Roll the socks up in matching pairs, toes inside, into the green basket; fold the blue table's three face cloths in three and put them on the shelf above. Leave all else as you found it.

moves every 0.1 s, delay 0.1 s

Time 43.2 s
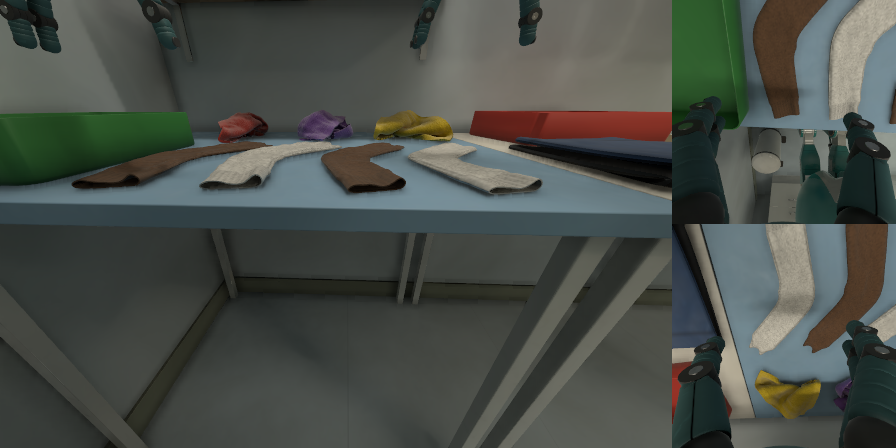C528 R552479348499600500400499504126t500425646i512574647m488574647e600434293 L440485325500600499600500496126t500575645i512426647m488426647e385439277 E503527

hold
R500498500 L500498500
R500493500e500498500 L500493500e500501502
R500486499e500493501 L500486500e500498503
R500480499501500500500e499487500 L500481500e500492503
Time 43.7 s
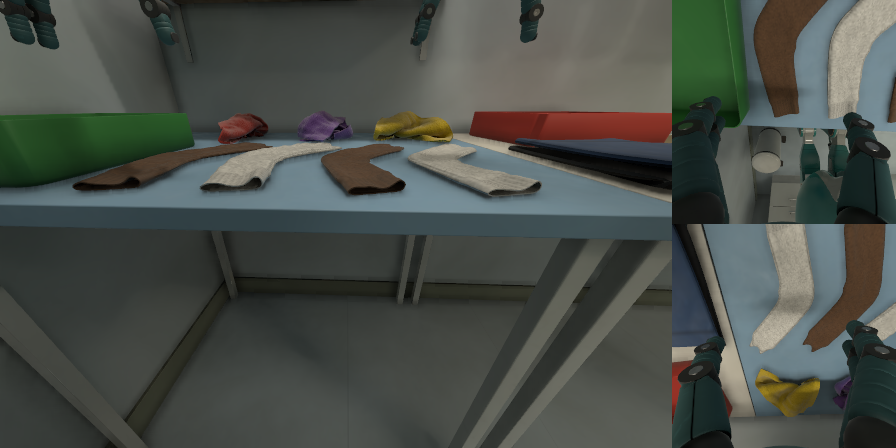C528 R552478348499600500400499503126t500425646i512574647m488574647e600434293 L440484325500600499600500496126t500575645i512426647m488426647e385440277 E503528

R500475500e498483499 L500476499501500500500e501489502
R500473500e496482499 L500473499e502488502
R500477500e496482499 L500477500e502487501
R500482500e498483498 L500482500e501486500
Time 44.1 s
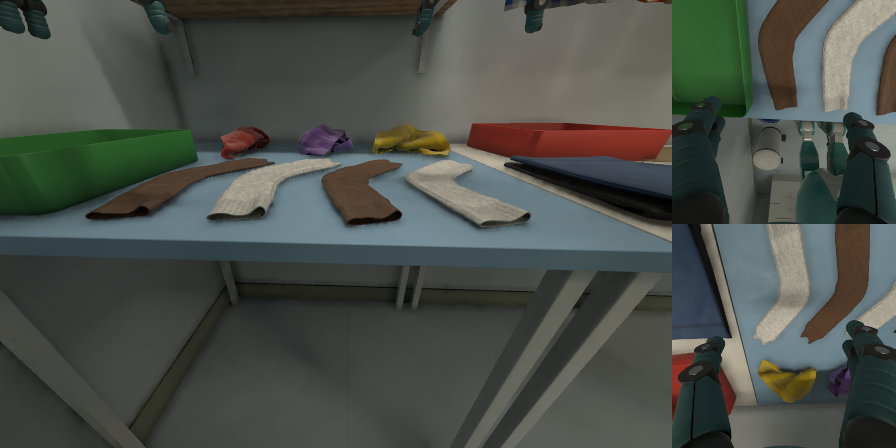C527 R545476350499600501400499503126t500425646i512574647m488574647e592436295 L433482327500600500600500496126t500575645i512426647m488426647e379444280 E503527

R500479500e497481498 L500479500e501483499
R500476500501500500500e497478497 L500477500e502481499
R500477499e497478496 L500477500501500500500e502481498
R500481499e497480496 L500481500e501483498
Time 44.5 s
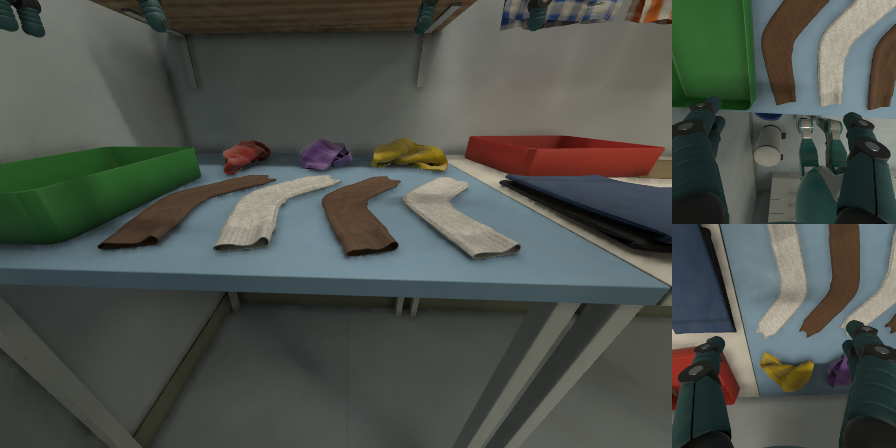C528 R546471347499600502400499503126t500425646i512574647m488574647e593433291 L435478324500600500600500496126t500575645i512426647m488426647e381443277 E503527

R500480499e495479496 L500479499e502481498
R500480500e495480496 L500481499e502482498
R500483499e496482496 L500483499e502484497
R500481500e495480495 L500482500e503483496
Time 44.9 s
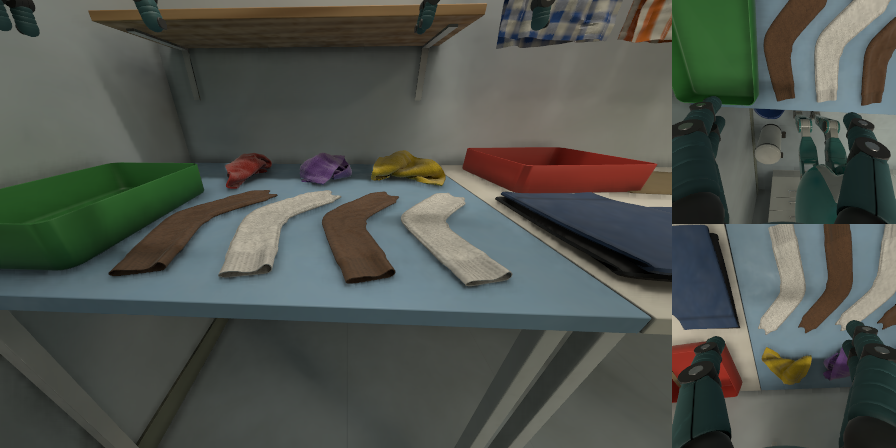C527 R547471345499600501400499505126t500425646i512574647m488574647e590433286 L435478324500600501600500494126t500575645i512426647m488426647e381444277 E503527

R500481500e493479494 L500481500e503481495
R500481500e492479493 L500481500e504480495
R500485500e491482493 L500484500e504483495
R500486500e489482492 L500485500e505485495
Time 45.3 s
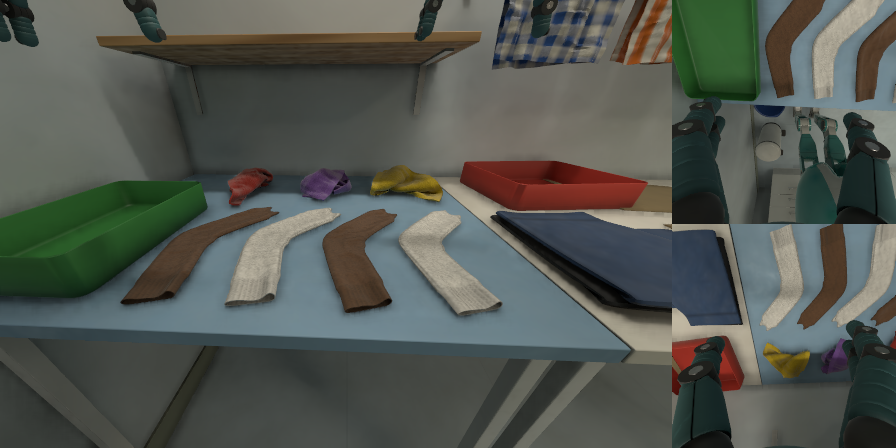C528 R545479343499600501400499505126t500425646i512574647m488574647e585439282 L434486322500600501600500495126t500575645i512426647m488426647e382451273 E503527

R500488501e486483491 L500488501e507485493
R500496502499500500500e483489492 L500495501499500500500e508488494
R500505502498500500500 L500503502498500500500e506498498
R500509502 L500507502
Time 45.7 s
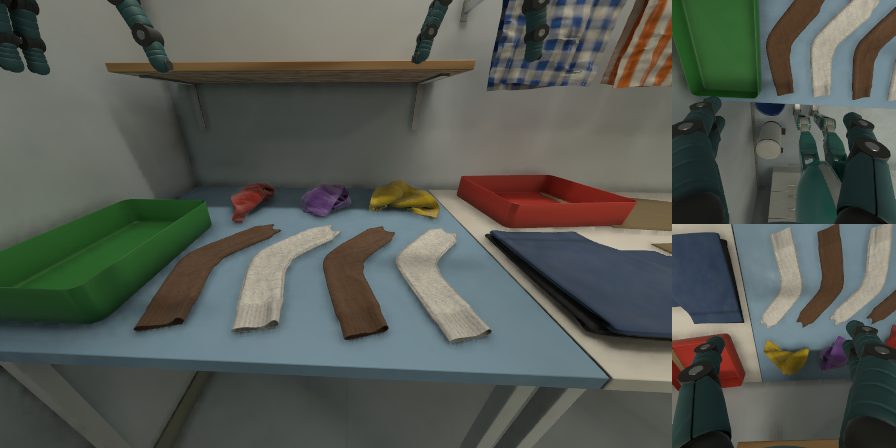C528 R547483345499600500400499505126t500425646i512574647m488574647e580440280 L435489324500600500600500494126t500575645i512426647m488426647e386453272 E503527

hold
hold
hold
hold
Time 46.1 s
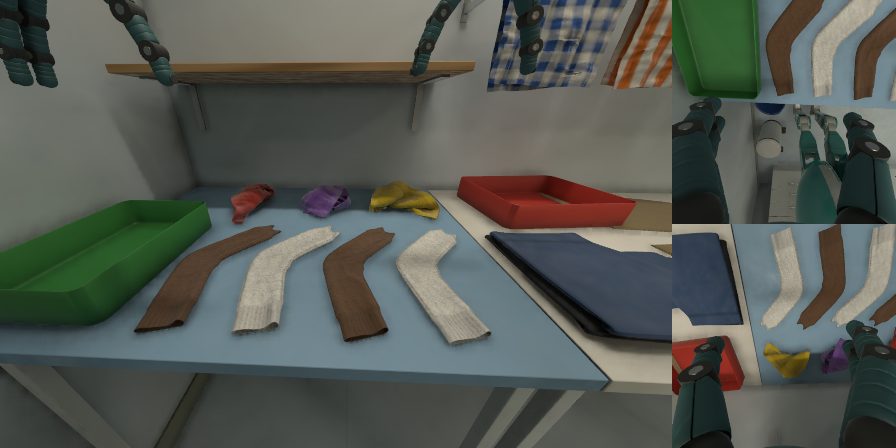C527 R546487346499600500400499505126t500425646i512574647m488574647e579444282 L434493325500600499600500495126t500575645i512426647m488426647e385457273 E503527

B501498505
B503493516
B505487530
B508482543
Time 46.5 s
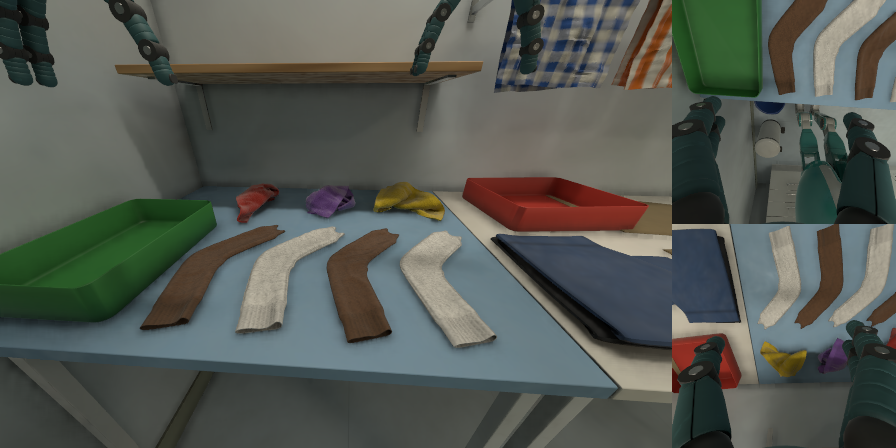C527 R544487349499600500400499502126t500425646i512574647m488574647e579444284 L433494324500600499600500497126t500575645i512426647m488426647e385457271 E503527

B510477554
B512473563
B513471569
B514470574
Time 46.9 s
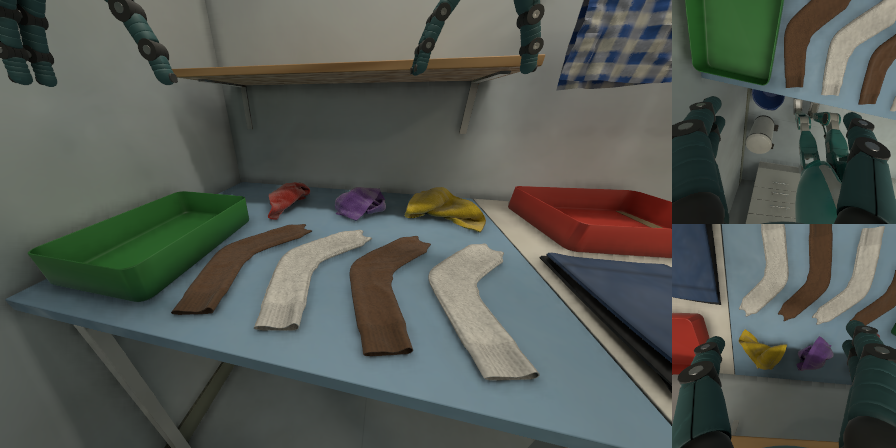C528 R548486345499600500400499502126t500425646i512574647m488574647e583443279 L437492321500600499600500497126t500575645i512426647m488426647e389455271 E503527

B515469575
B514470574
B513471570
B512474564
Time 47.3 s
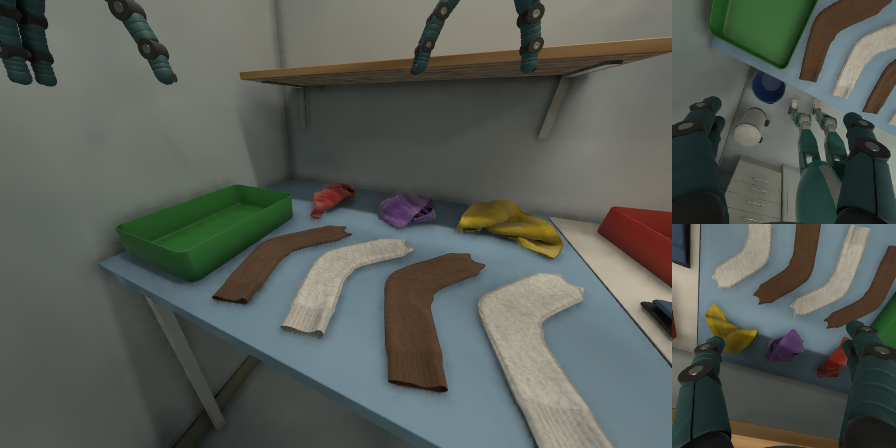C528 R544486347499600499400499498126t500425646i512574647m488574647e581443284 L434492318500600499600500501126t500575645i512426647m488426647e388456263 E503527

B511477555
B509481545
B506486533
B503492520
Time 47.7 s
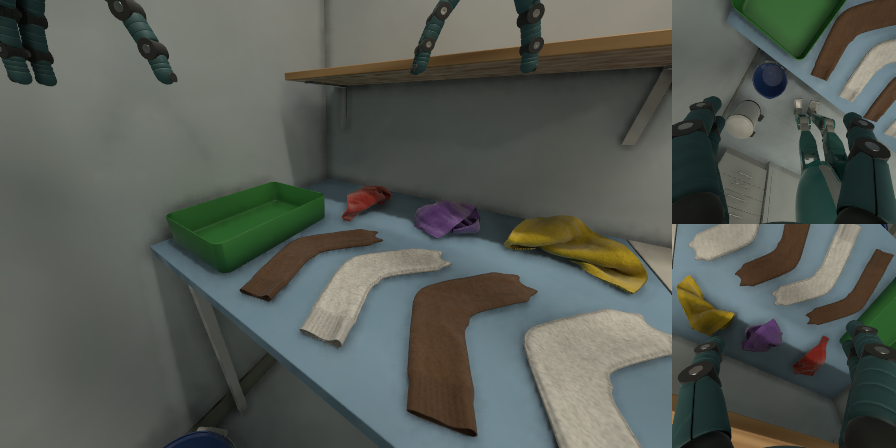C527 R546485345499600500400499504126t500425646i512574647m488574647e580442279 L434491323500600499600500495126t500575645i512426647m488426647e385454272 E503527

hold
hold
hold
hold
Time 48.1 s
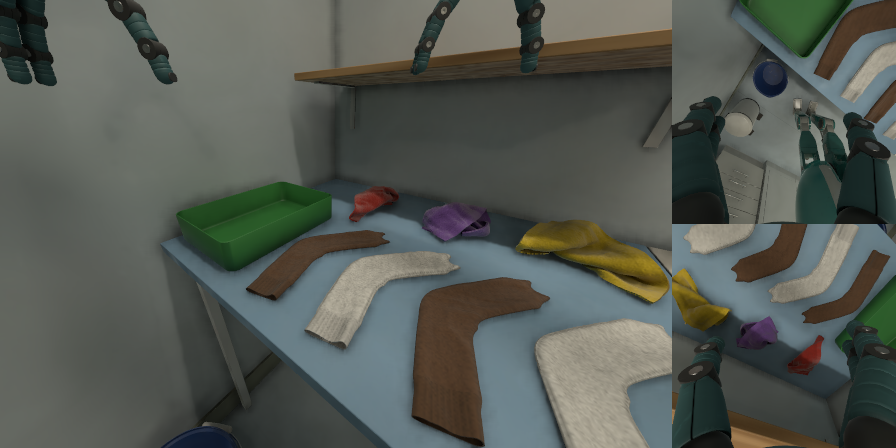C527 R547485344499600500400499505126t500425646i512574647m488574647e580442279 L435491323500600499600500494126t500575645i512426647m488426647e386454272 E503527

hold
R500503500 L500503500
R500514502498500500500e504511506 L500512501498500500500e499514506
R500526503e511524513 L500523502e497529513
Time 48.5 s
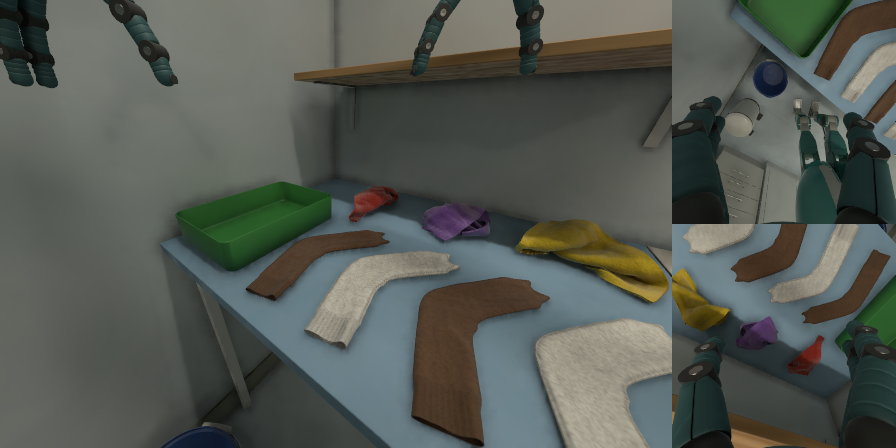C527 R547485344499600500400499505126t500425646i512574647m488574647e580442279 L435492323500600499600500494126t500575645i512426647m488426647e386454272 E503527

R500533503498500500500e517532515 L500531503498500500500e495538515
R500523501e518528511 L500525501e493534510
R500515498e515524508 L500517498e495529508
R500513497501500500500e512523507 L500514497501500500500e496527508
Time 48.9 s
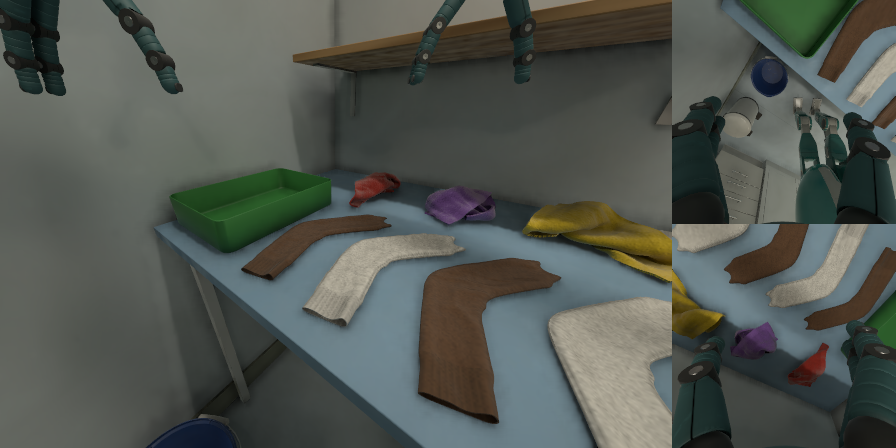C528 R548490344499600497400499504126t500425646i512574647m488574647e589447285 L437496321500600497600500496126t500575645i512426647m488426647e385462274 E503527

R500510498502500500500e510523506 L500512499502500500500e497526508
R500506499e508522506 L500509499e499525508
R499498499501500500500e503513504 L499499499501500500500e501515506
R500495499501500500500e501504501 L500496499501500500500e501506503
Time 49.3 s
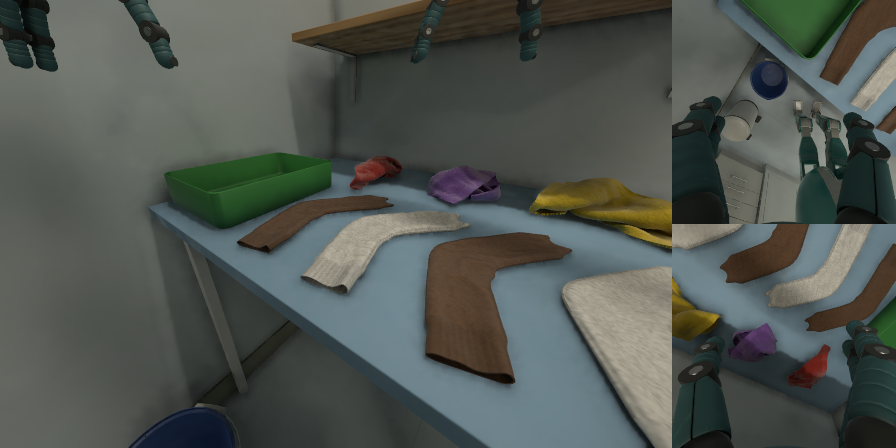C528 R544482346499600499400499505126t500425646i512574647m488574647e588443289 L433488325500600499600500495126t500575645i512426647m488426647e380459281 E503528

hold
L500503500
hold
E499500
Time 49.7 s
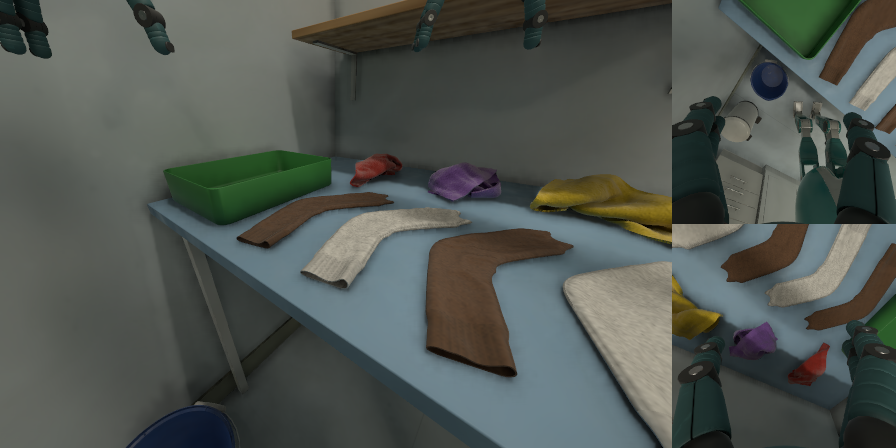C528 R544479346499600500400499505126t500425646i512574647m488574647e588442290 L433485325500600500600500495126t500575645i512426647m488426647e380459282 E503527

E483506
E456516
E429525
E418529
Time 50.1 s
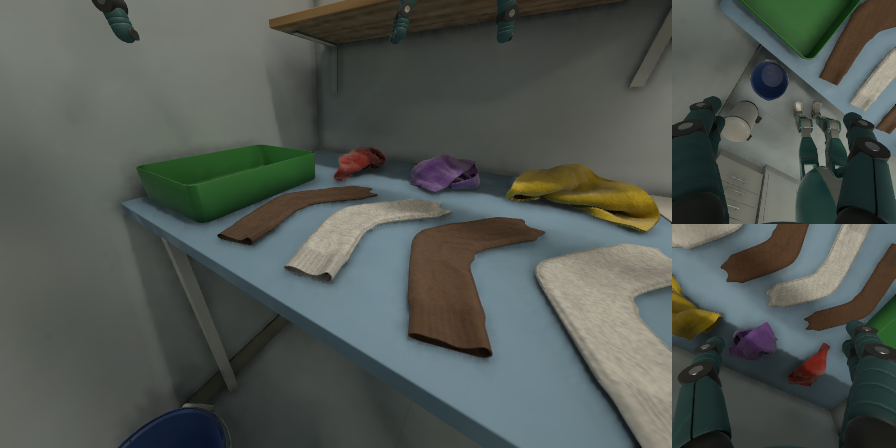C529 R540478348499600500400499499126t500425646i512574647m488574647e587441294 L429484320500600499600500500126t500575645i512426647m488426647e379458275 E494530

E429525
hold
hold
hold
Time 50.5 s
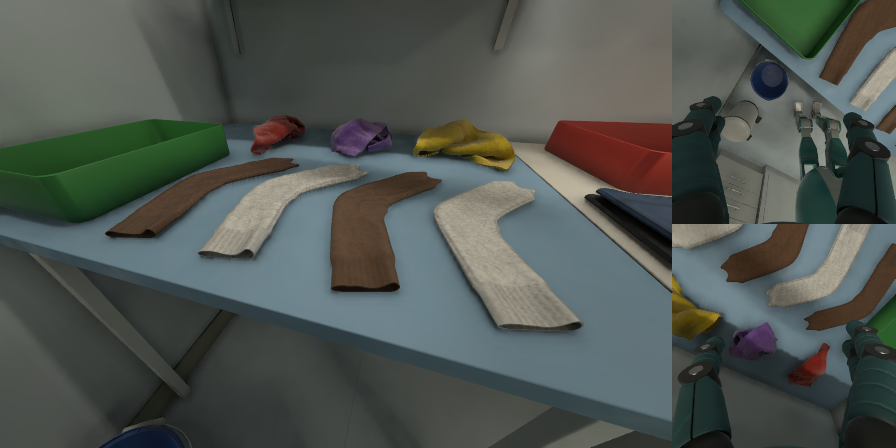C535 R500480357499600500405499468126t500425646i512574647m488574647e562443321 L404486296500600500595500532126t500575645i512426647m488426647e371460237 E480535

hold
hold
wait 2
R499502499500497500500t500507500i500494500m500494500 L501501500500499500500t500493500i500507500m500507500
R498505499500493500500t500512500i500488500m500488500e500498499 L503502501500498500500t500488500i500512500m500512500e500497500
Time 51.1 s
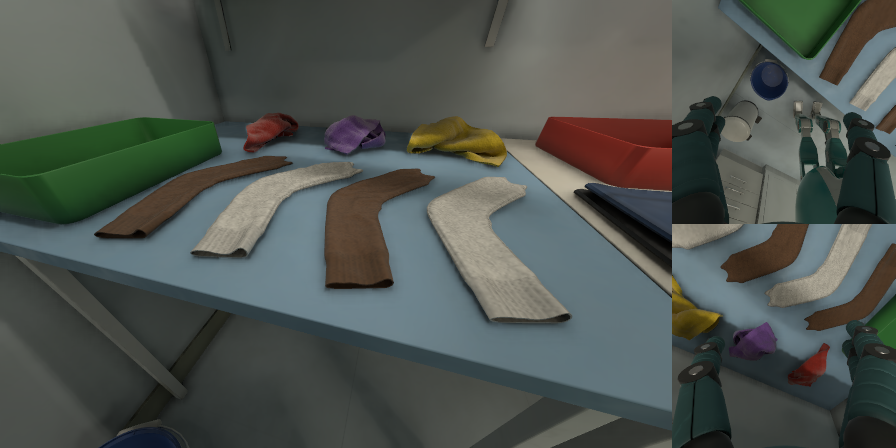C535 R499475357499600499406499466126t500425646i512573647m488573647e561439321 L404482294500600500594500533126t500575646i512426647m488426647e372455235 E480535

R497508499500488500500t500511500i500489500m500489500e500496499 L505504502500496500500t500489500i500511500m500511500e501494501
R496509499500484500500t500509499i500490499m500490499 L506505503500495500500t500491500i500511500m500511500e501495501
R495510499500482500500t500507500i500489500m500489500 L506507503500495500500t500493500i500511500m500511500e501496501
R495510499500481500500t500506500i500489500m500489500 L506507503500495500500t500494500i500511500m500511500e501495501
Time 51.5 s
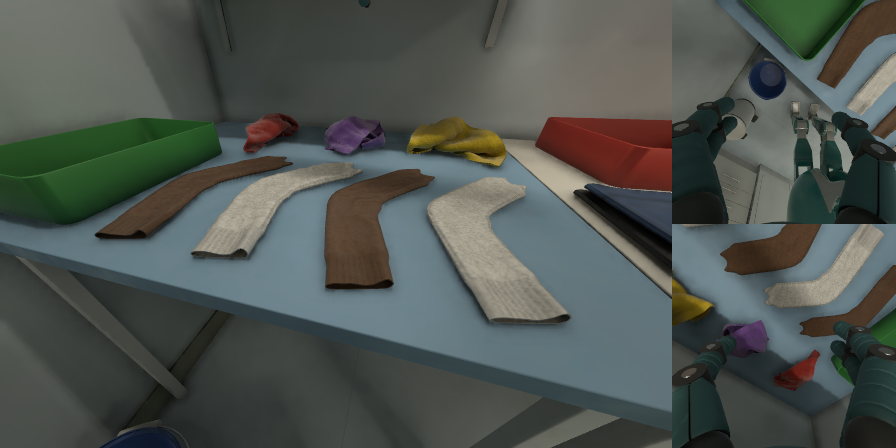C536 R496483357499600499415499447102t500440646i512558647m488558647e560443322 L405488295500600499592500540102t500561646i512442647m488442647e372458234 E480535

R496510499500481500500t500506500i500488500m500488500 L506506503500494500500t500494500i500511500m500511500e501497502
R496510499500482500500t500506500i500489500m500489500 L506506503500494500500t500494500i500511500m500511500e501497502
R495510500500483500500t500507500i500489500m500489500 L506506503500495500500t500493500i500511500m500511500e501495501
R495509500500482500500t500508500i500490500m500490500 L506505503501495500500t500492500i500510500m500510500e501496501
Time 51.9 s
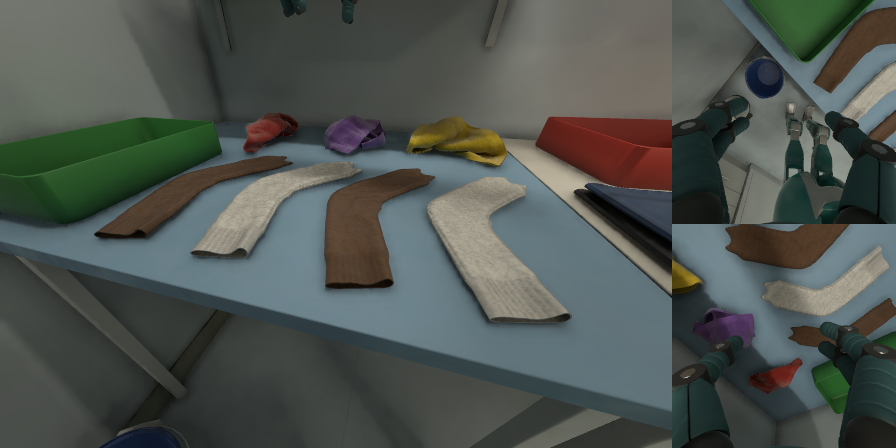C535 R495484356499600499435499424078t500448646i512543647m488543647e560441322 L409487297500600499588500547078t500552646i512457647m488457647e373451236 E480535

R496510500500482499500t500509500i500495500m500495500 L506506503500494500500t500491500i500505500m500505500e501498502
R495510500500482500500t500509500i500496500m500496500 L506507503500494500500t500491500i500504500m500504500e501498502
R495511500500482500500t500509500 L506507503500494500500t500491500e501499502
R495511500500482500500t500501499i500495499m500495499 L507507503500494500500t500499499i500504499m500504499
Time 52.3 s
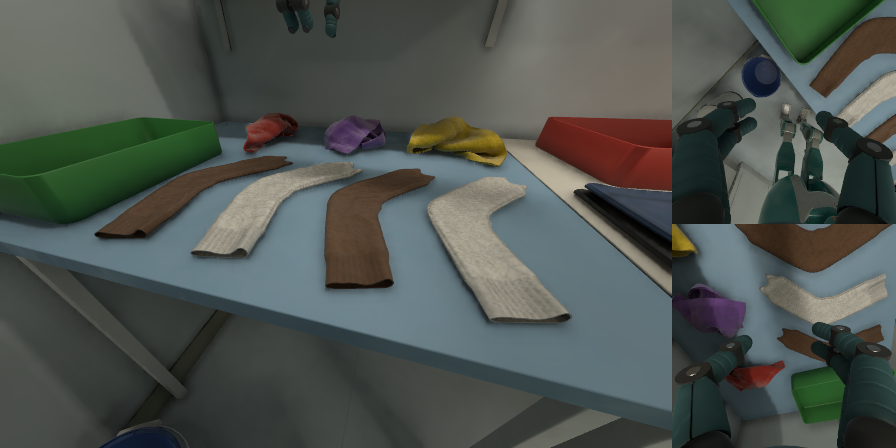C535 R494487356500600499455499411063t500458646i512537647m488537647e559443323 L412489298500600499584501554063t500543646i512463647m488463647e373451237 E480535

R495510500500482500500t500511498i500489498m500489498 L507507503500494500500t500489498i500512498m500512498
R495511500500483500500t500503500i500498500m500498500 L506508503500494500500t500497500i500502500m500502500
R495511500500482500500i500504501m500504501 L506507503500494500500t500498500i500497500m500497500
R495511500500482500500i500506501m500506501 L507508503500494500500i500494501m500494501
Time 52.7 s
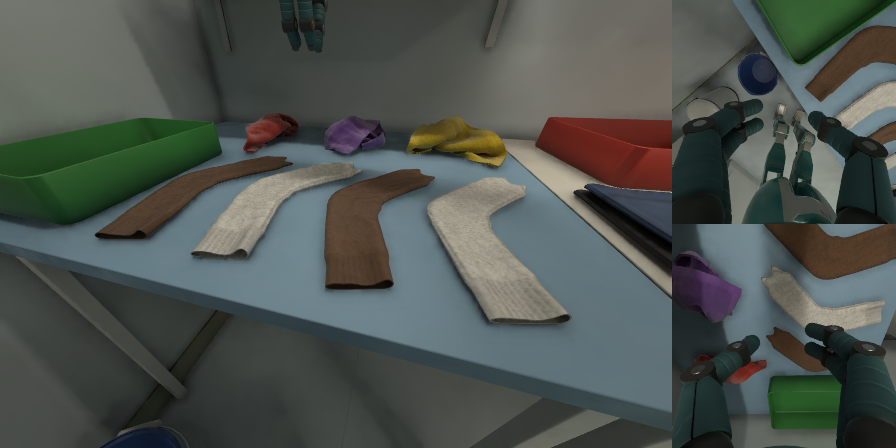C536 R490497356500600499481499402050t500464645i512531646m488531646e556450324 L413497299500600499578501562050t500536645i512469646m488469646e373456238 E480535

R495510501500482500500 L507509503500493500500
R495511501500482500500 L507509503500493500500
R494512501500482500500 L507509503501493500500
R493512501500482500500 L507509504501493500500
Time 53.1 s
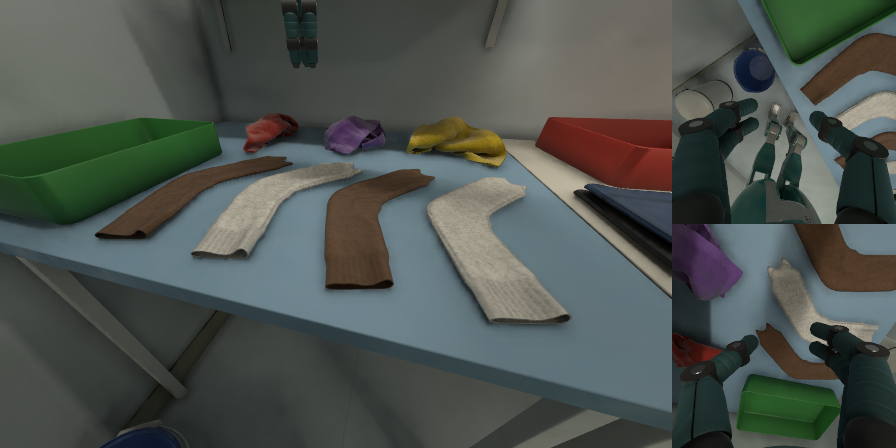C536 R487502357500600499512499401056t500463646i512536647m488536647e553453324 L417501300499600500570501571056t500537645i512464647m488464647e374458241 E480535

R493512501500482500500 L507509504500493499500
R494512501501483500500 L508509504500493499500
R494513501501483500500 L508510504500492500500
R493512502500482500500 L508511503500492500500
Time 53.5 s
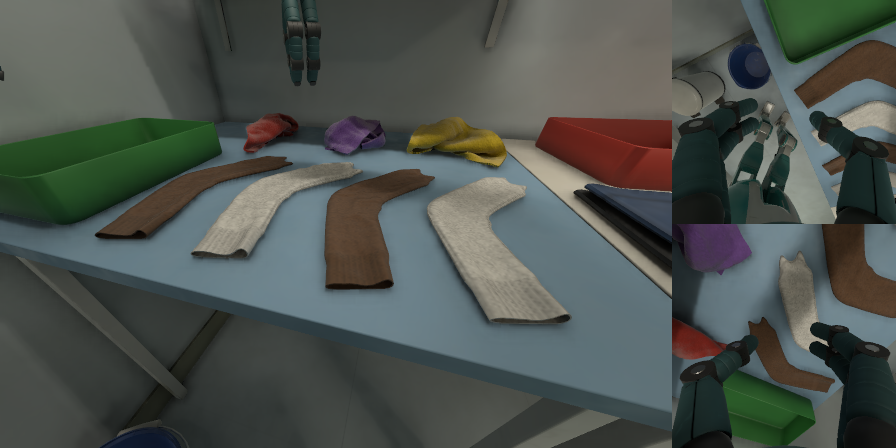C536 R484507357500600500538500408056t500463646i512536647m488536647e551456325 L420505302500600500562500578056t500537645i512464647m488464647e376460243 E480535

R493513502500482500500 L507512503500492500500
R493512502500482500500 L507511504500492500500
R493512502500482500500 L507511504500492500500
R494511503500482500500 L507510503501492500500
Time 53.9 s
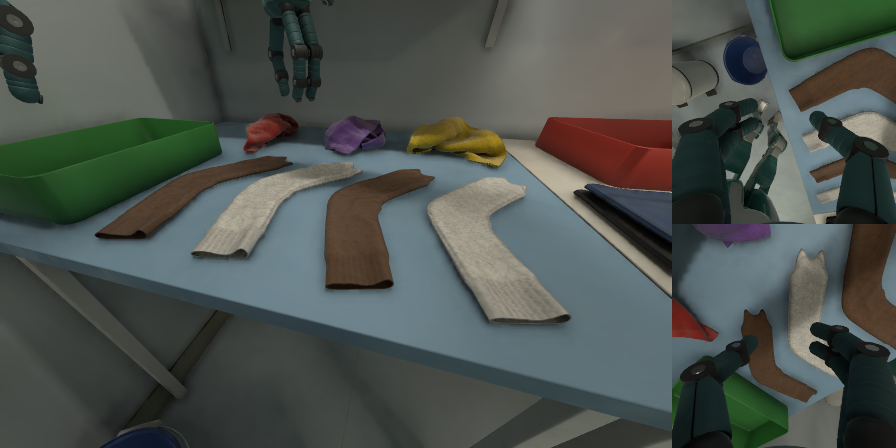C536 R481513358500600500562500421056t500463646i512536647m488536647e547459325 L423510303500600500552500585056t500537645i512464647m488464647e377463246 E480535

R494511503500482501500 L507510503501493500500
R494510503500482501500 L506510503501493500500
R494510503500482501500 L506510503500493500500
R495509503500482500500 L505509502500494500500
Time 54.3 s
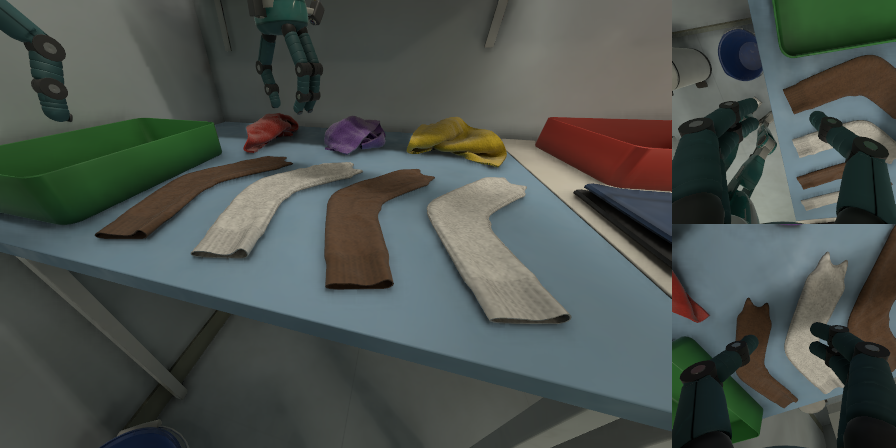C536 R478517359499600500581501441056t500463646i512536647m488536647e545462324 L426514305500600501542500591056t500537645i512464647m488464647e378465247 E480535

R495508503501482500500 L505509502501494500500
R495508504501482501500 L505509502501494499500
R495508504500482501500 L505509502501494499500
R496508504500482501500 L505509503501494500500
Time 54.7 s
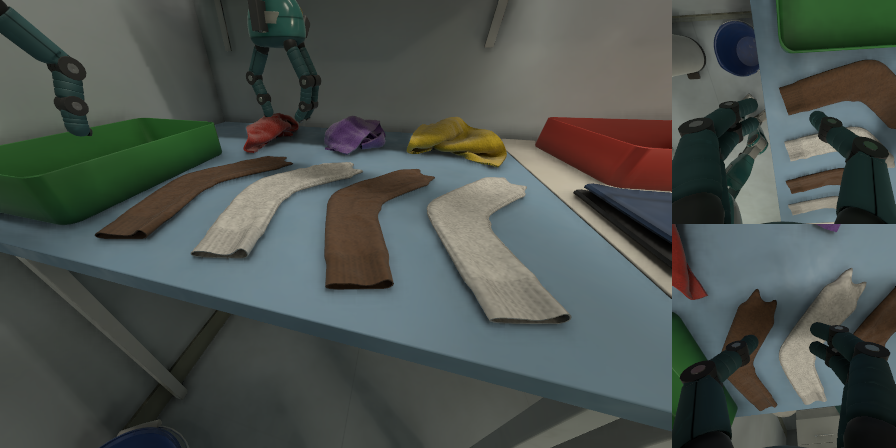C536 R476521361498600500594502465056t500463646i512536647m488536647e542464324 L428518305500600502534498594056t500537645i512464647m488464647e379467248 E480535

R496508503500482501500 L505508502501494500500
R496508504500482501500 L505508502501494500500
R495507504500482501500 L504509502501495500500
R495507504500483501500 L504509502501495499500
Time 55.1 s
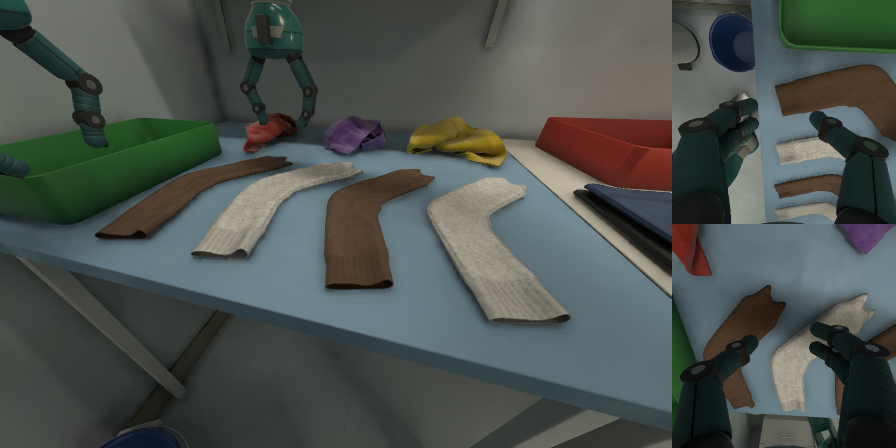C536 R475524362497600499599503488056t500463646i512536647m488536647e540465324 L430522306500600503526497596056t500537645i512464647m488464647e379469249 E480535

R495507504500482501500 L504508502501494499500
R495507504500482501500 L504508502501494500500
R496506505500482501500 L504509502501495500500
R496507505500482501500 L504509502501495500500
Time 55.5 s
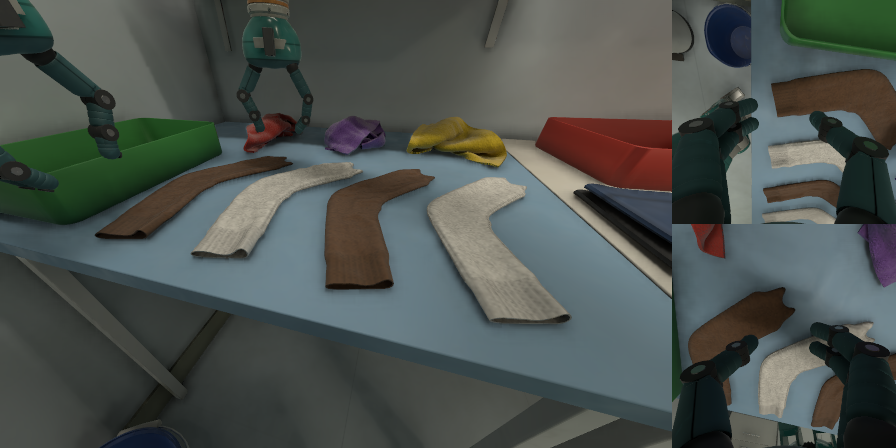C536 R472527364495600498599505515056t500463646i512536647m488536647e537467323 L432525307500600504518496598056t500537645i512464647m488464647e380471250 E480535

R496507505500482501500 L504509502501494500500
R496507505500482501500 L504509501501494500500
R496506504501483501500 L504508501501495499500
R496505504501485501500 L503507502501495499500
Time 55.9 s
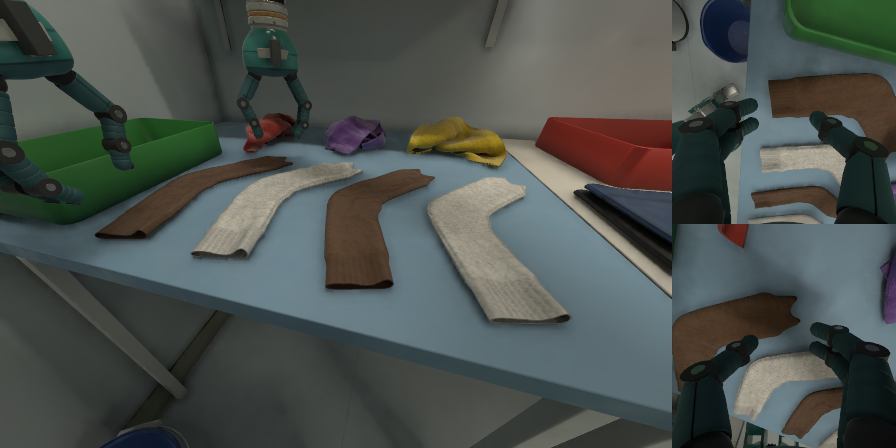C536 R470530367494600497590507544056t500463646i512536647m488536647e531469321 L434530308500600506509494599056t500537645i512464647m488464647e381474251 E480535

R497504503500489500500 L502505502501496500500
R498502502500493500500 L502504501
R499501501500496500500 L501502500500499500500
hold
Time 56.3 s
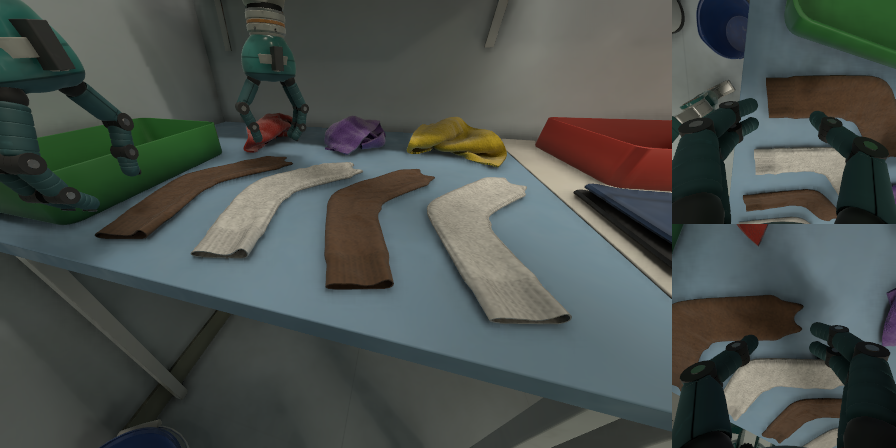C536 R469531368494600496583507555056t500463646i512536647m488536647e528470320 L435531309500600507505493600056t500537645i512464647m488464647e382475252 E480535

hold
R499502500 L500503500
R499505501 L500506500
R499509501 L500509500
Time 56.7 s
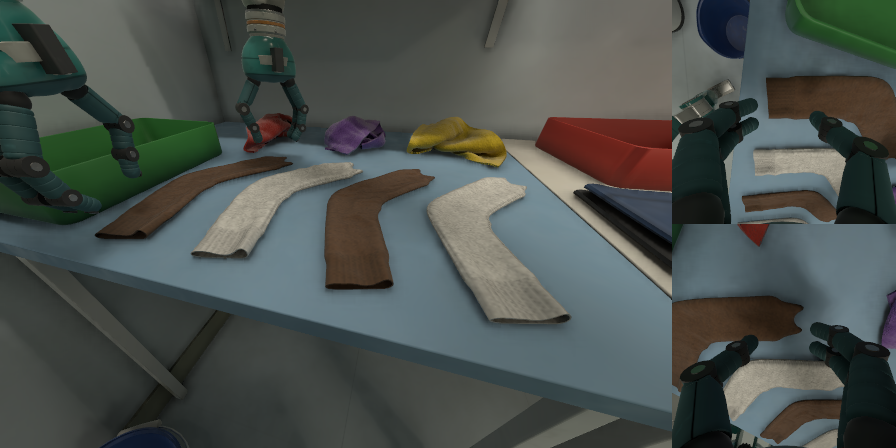C536 R469532368494600496583507555056t500463646i512536647m488536647e528470320 L434532309500600507505493600056t500537645i512464647m488464647e382475251 E480535

R499512500 L500511501
R499514500 L501513501
R499513501 L501513501
R499513500 L500513500
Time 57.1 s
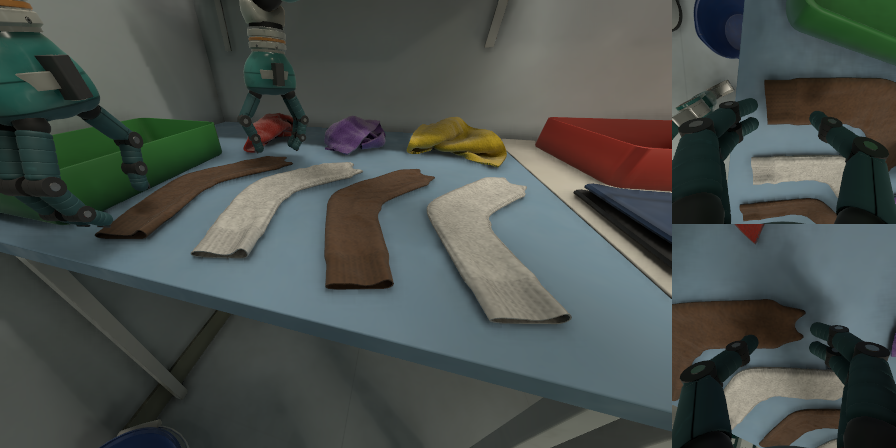C536 R469537368494600496583507555056t500463646i512536647m488536647e526472319 L435537309500600507505493600056t500537645i512464647m488464647e382478251 E480535

R499513500 L500513500
R499512501 L500512501
R499510501 L500510501
R499508500 L500508500
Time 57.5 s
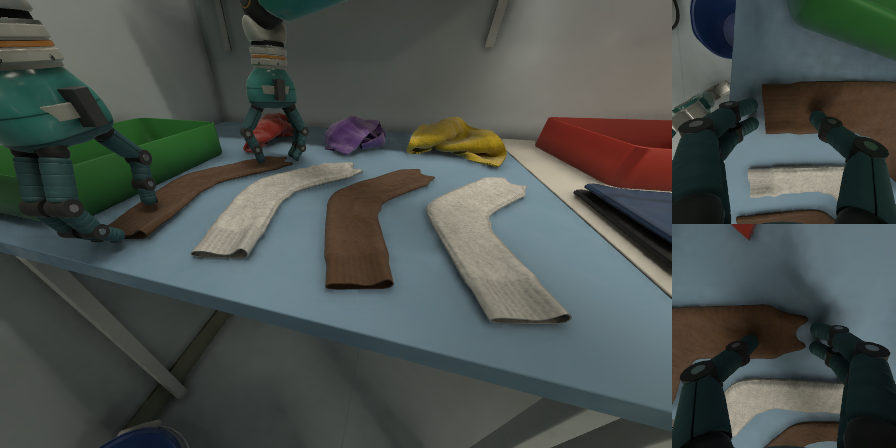C536 R468542368494600496583507555056t500463646i512536647m488536647e524475318 L435542309500600507505493600056t500537645i512464647m488464647e383481251 E480535

R500506500 L500505500
L500503501
L500502501
hold
hold
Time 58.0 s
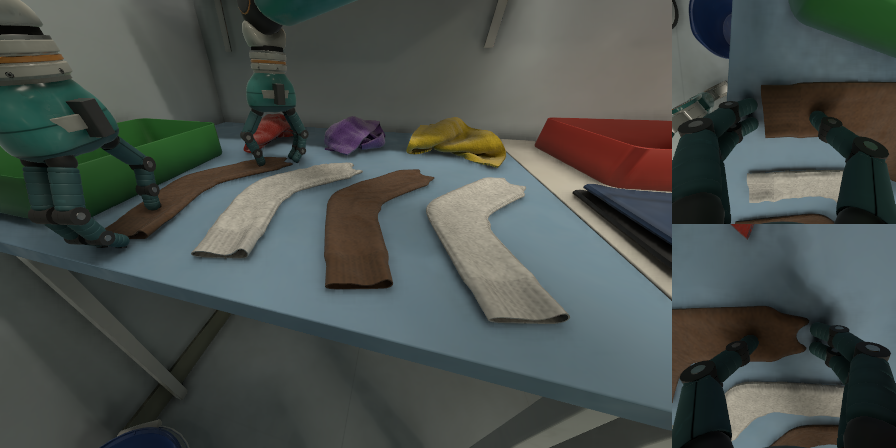C536 R468543368495600497584506555055t500463646i512536646m488536646e523476317 L435544309500600507505493600056t500537645i512464647m488464647e383482252 E480535

R499503499t500505500i500495501m500495501 L500502502t500495500i500505500m500505500
R497502498 L500502503
R497502498t500505500i500495500m500495500 L500502504t500495500i500505500
R496503498t500505500i500495500m500495500 L500502504t500495500i500505500m500505500
R496503498t500505500i500494500m500495500 L500501504t500495500i500505500m500505500
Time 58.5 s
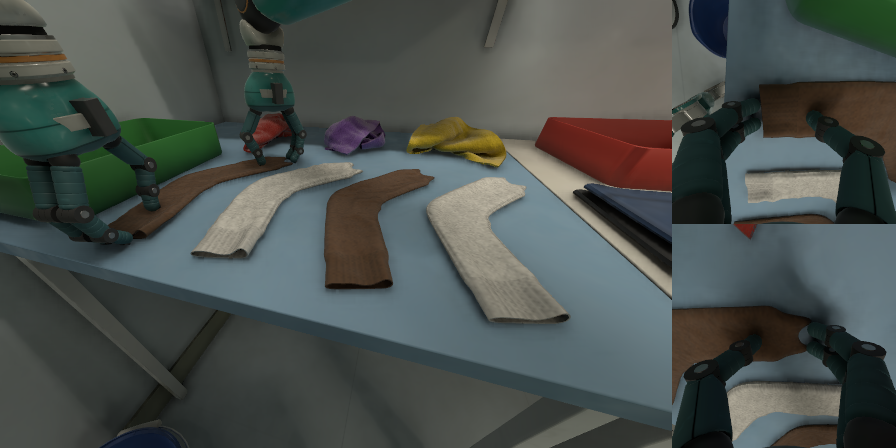C536 R468543368495600497584506555047t500468646i512532647m488532647e522476317 L435544310500600506505494600047t500532645i512468647m488467647e383482252 E480535

R496502497t500506500m500495500 L500501504t500495500i500505500m500505500
R497502497t500506500i500495500m500495500 L500501504t500495500i500505500m500505500
R497502498t500506500i500495500m500495500 L500501504t500495500i500505500m500505500
R497502498t500506500i500495500m500495500 L500501503t500495500i500505500m500505500
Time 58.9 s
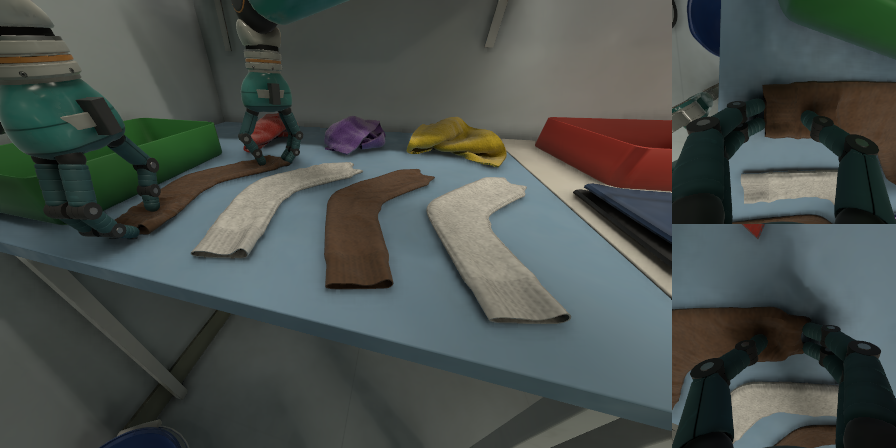C536 R466543367495600496583506555035t500475646i512527647m488527647e522476317 L435544312500600506505494600035t500526645i512473647m488473646e384482253 E480535

R496502497t500506500i500495500m500495500 L500501503t500495500i500505500m500505500
R497502498t500506500i500495500m500495500 L499501504t500495500i500505500m500505500
R497502498t500506500i500495500m500495500 L500501504t500495500i500505500m500505500
R497502498t500506500i500495500m500495500 L500501503t500495500i500505500m500504500e501497502
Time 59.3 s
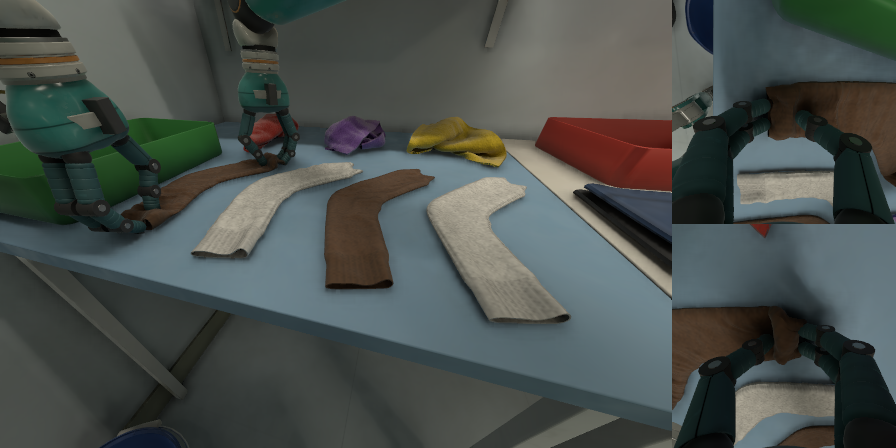C536 R465543366495600496583507555022t500482646i512521646m488522646e521476316 L435544313500600507505493600024t500519645i512479646m488479646e385482254 E480535

R497502498t500506500i500495500m500496500 L500501503t500495500i500505500m500504500
R497502498t500506500i500495500m500496500 L500501504t500495500i500505500m500504500
R497502498t500505500i500495500m500496500 L500501504t500495500i500505500m500504500
R498502498t500505500i500495500m500496500 L500501504t500495500i500505500m500504500
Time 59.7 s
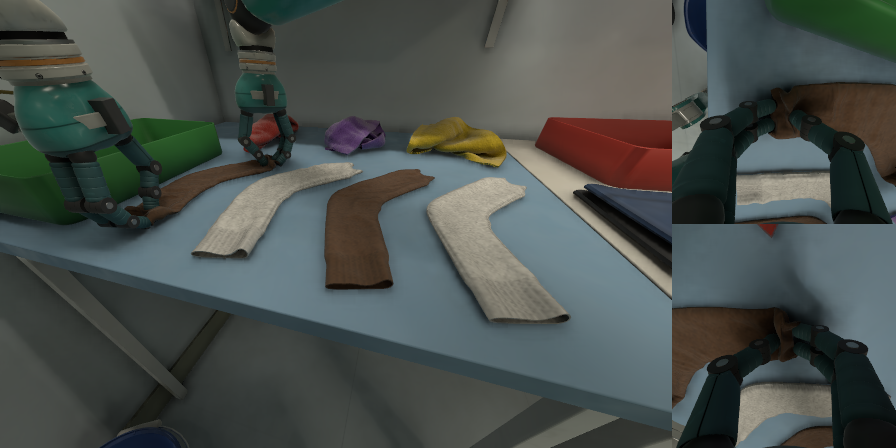C536 R464544366494600496583507555011t500489646i512516646m488517646e520476316 L435545314500600507505493600014t500514645i512484646m488483646e385482255 E480535

R498502498t500505500i500495500m500496500 Lt500495500i500505500m500504500
Rt500505500i500495500m500496500 L500501502t500495500i500505500m500504500
Rt500505500i500495500m500495500 Lt500495500i500505500m500504500
Rt500504500i500495500m500495500 Lt500495500i500505500m500504500
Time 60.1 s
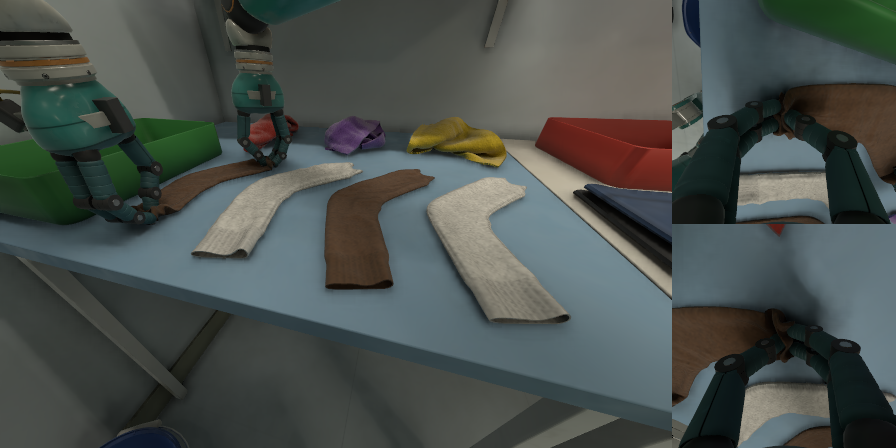C536 R463543365494600496583507555000t500495646i512510647m488512647e520476315 L435545315500600507505493600002t500508645i512490647m488488646e386482255 E480535

Rt500500499i500494500m500495500 Lt500495500i500505500m500505500
Rt500500499i500493499m500494499 L500501500t500499500i500506500m500505500
Ri500492499m500493499 Li500507499m500506500
Ri500492499 Lt500499499i500508499m500507499
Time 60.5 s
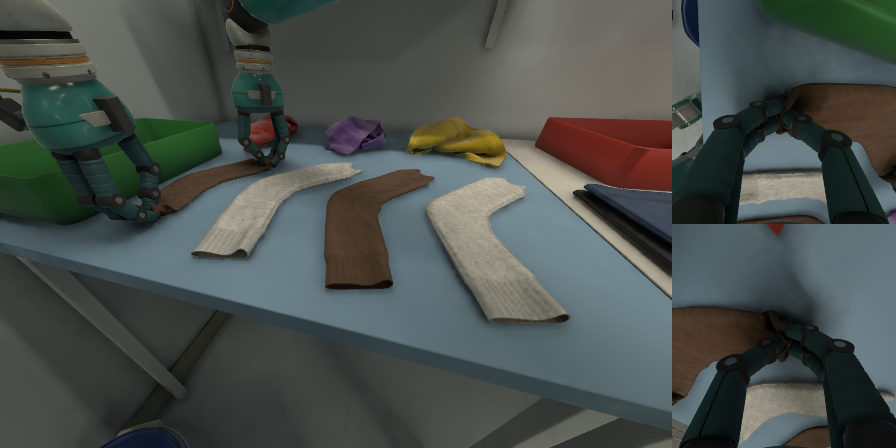C536 R463543365494600496583507555000t500494646i512507648m488509647e520476316 L435544315500600507505493600000t500507647i512492648m488490648e386482255 E480535

Rm500494500 L500502500m500508499
Rt500502499i500497498m500493499 Lm500508499
Rt500504499i500495498m500497499 Lt500492497i500507497m500506498
Rt500509496i500491496m500494496 Lt500485493i500512494m500510494
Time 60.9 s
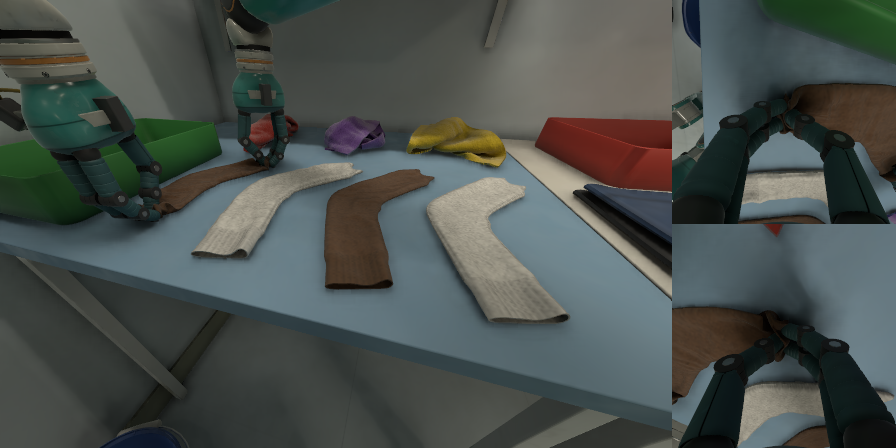C536 R463543365494600496583507555000t500492647i512505648m488506648e520476316 L435544315500600507505493600000t500510647i512495649m488494648e386481255 E480535

R499502500t500515493i500486494m500489494 L500501501t500479490i500516492m500514492
R499497500t500519490i500483492m500486493 L499496500t500479490i500516492
R498491500 L498490500m500514493
R498481500 L498481500t500480490
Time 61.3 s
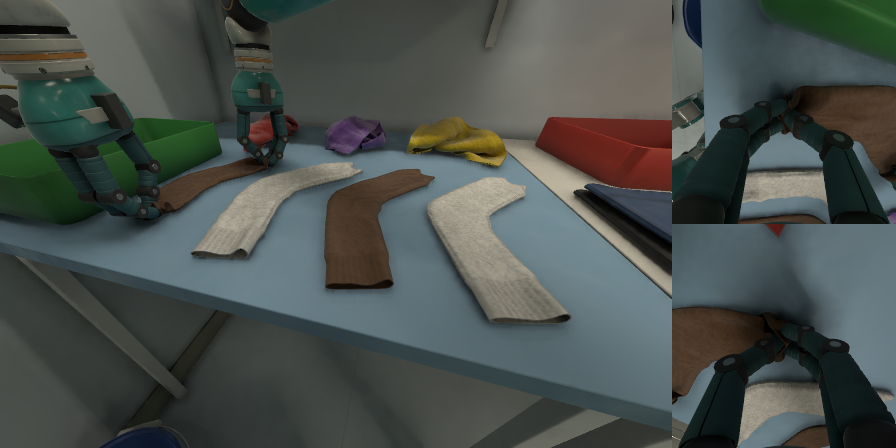C536 R463542365494600496583507555000t500493646i512505648m488506647e519475316 L435542315500600507505493600000t500507647i512496648m488494647e385480255 E480535

R499475500 L499475500
R500473501 L500473500
R502473500 L502473500
R505474498 L505474499
